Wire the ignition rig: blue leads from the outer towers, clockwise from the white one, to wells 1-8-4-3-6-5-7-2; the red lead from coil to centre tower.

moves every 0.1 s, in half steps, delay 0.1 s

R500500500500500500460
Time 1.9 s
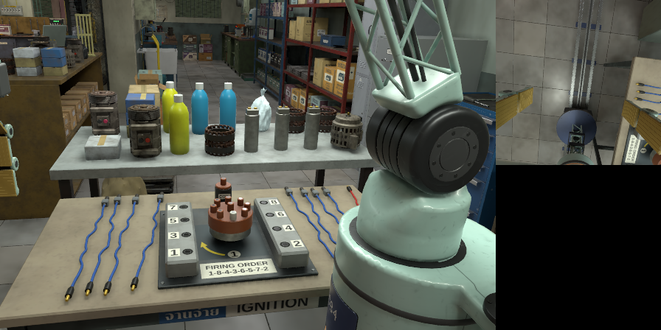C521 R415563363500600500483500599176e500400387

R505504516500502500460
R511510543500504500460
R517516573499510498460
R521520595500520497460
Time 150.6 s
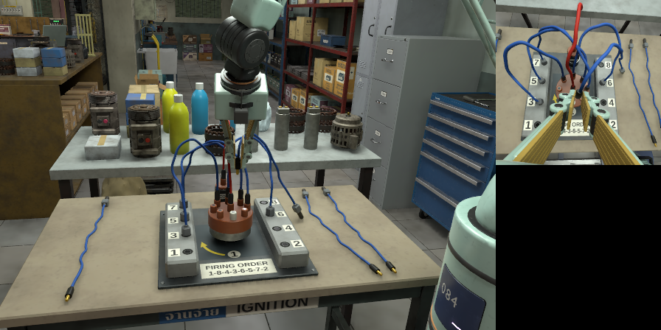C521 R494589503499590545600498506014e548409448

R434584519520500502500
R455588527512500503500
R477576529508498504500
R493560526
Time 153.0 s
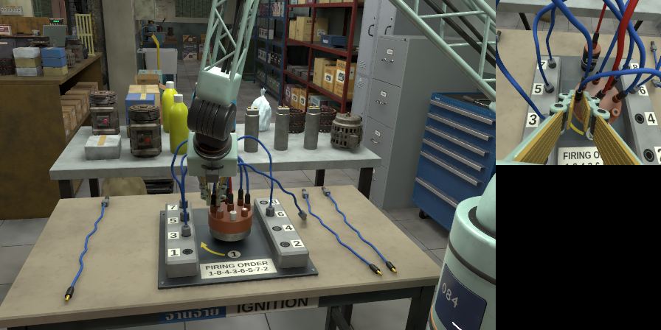C521 R479620510496583556600501506014e516437453

R499526506
R501514502498498501500
R500500500502498499500
R500498500
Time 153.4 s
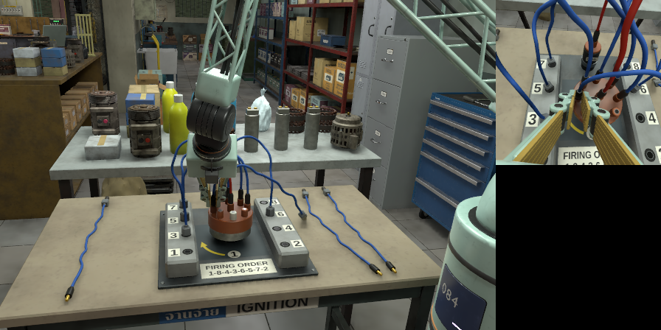C521 R479621510497583556600500506014e515438453

R500496500
hold
hold
hold
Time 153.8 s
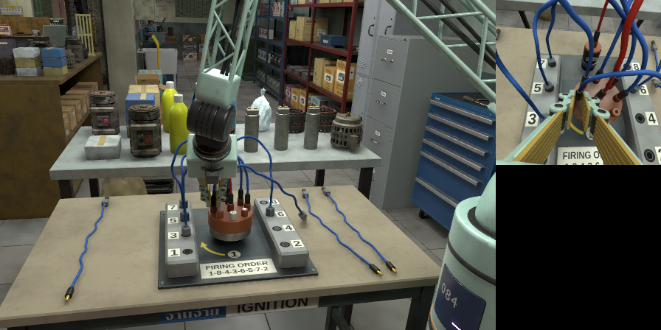C521 R479621510496583556600500506014e515438453

R500496500502502499510
R502498499502498503500
hold
hold
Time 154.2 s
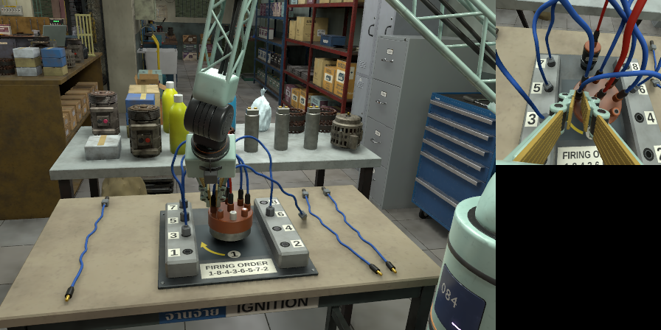C521 R479620510498583556600499505015e515438453

R499498498
R500482490
R501458479
R510430464
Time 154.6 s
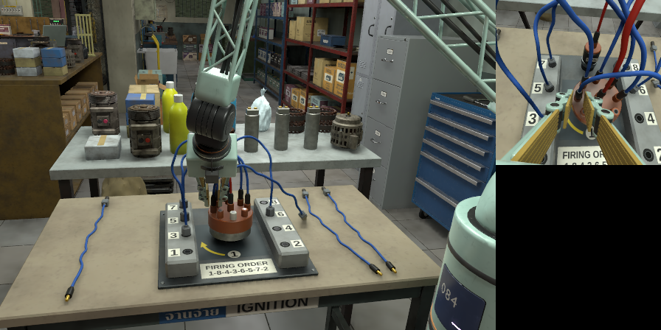C521 R479619509497583556600500506024e516437452

R524414459499498498500
R550414466495500491500
R576426481491502482500
R596450503486506475500
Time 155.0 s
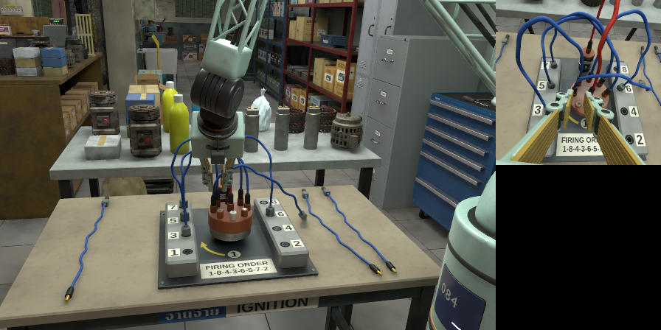C521 R484602502497583556600498507024e528423445

R609466519479510473500
R612480529473516475500
R611488535470518478520
R603498541469520483500
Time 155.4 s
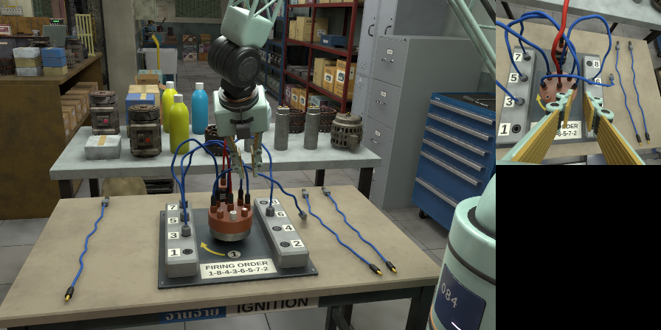C521 R505594504513589544599484503024e543413450

R592508550469522489500
R577518556468522495500
R565526561470522498500
R558532564473522501500
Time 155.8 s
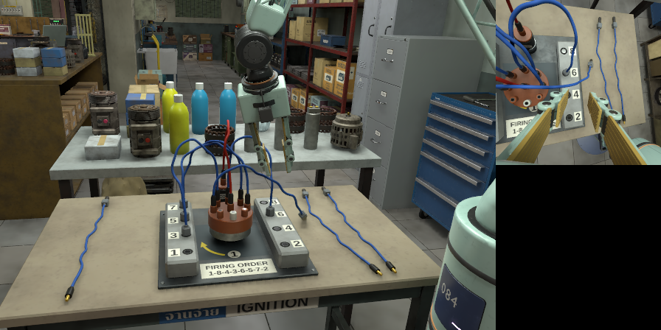C521 R525595514524595521597477495044e553411467

R549536566474520505500
R543538568475518510500
R541542569475518514500
R541546569478518517500
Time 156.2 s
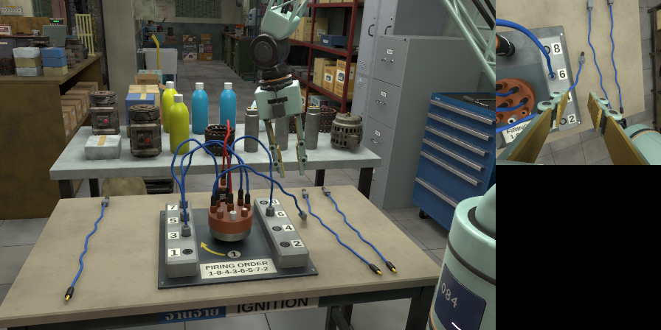C521 R535602527522598498596478485044e559417489

R544546569480516520500
R546548568483516524500
R546554571485518527500
R546566568487518525500
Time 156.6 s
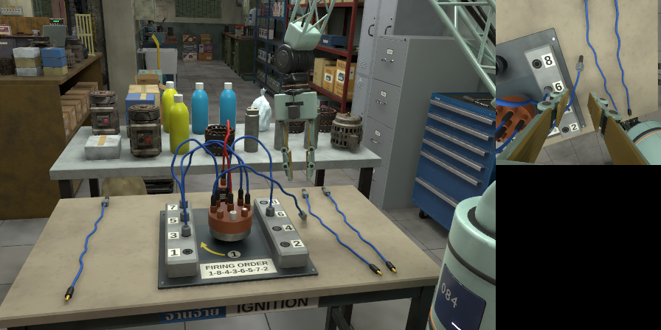C521 R544612542507598480596488476044e570426512

R540574558489514521500
R523574530493510513500
R508562507498504507500
R499534493
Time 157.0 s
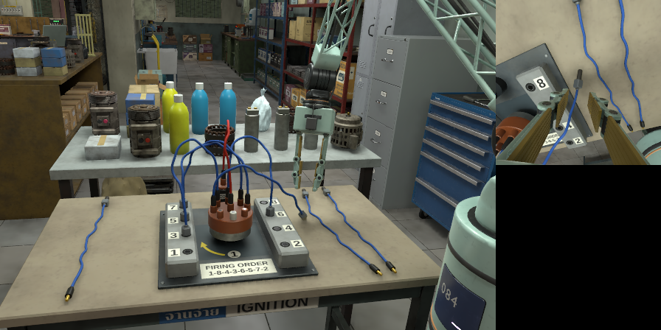C521 R552626554490595470594499466044e581439533

hold
hold
hold
R503510498499506506487
